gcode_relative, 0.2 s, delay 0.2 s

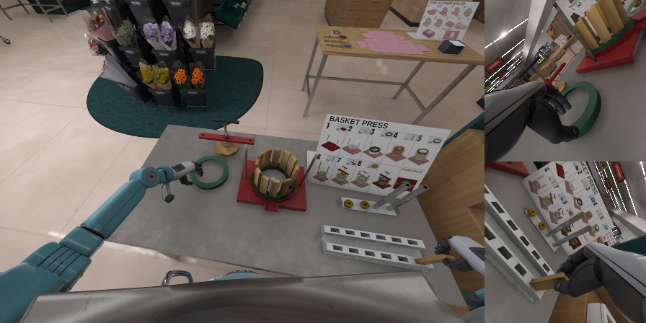R 170 -590 125, -1 -26 -96, 98 -20 4, 9, tips 15 34 125, 24 57 127, 7 58 126. L 519 176 53, 17 -16 -97, -72 66 -23, 36, tips 15 -22 124, 24 -72 125, 7 -72 125. Base. Head -3 53. Camera 112 -4 695, 60 -3 -80, -5 -100 0

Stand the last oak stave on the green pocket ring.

T1 G91 G1 X-0.1 Y-0.4 Z22.6 A0.0 B0.0 C0.0 S0.0
T1 M100 (thumb) 1.0 10.2 -4.3
T1 M100 (index) -0.9 -3.8 -1.8
T1 M100 (middle) -0.8 -2.4 -2.8
T2 G91 G1 X0.0 Y0.0 Z0.0 A0.0 B0.0 C0.0 S35.9
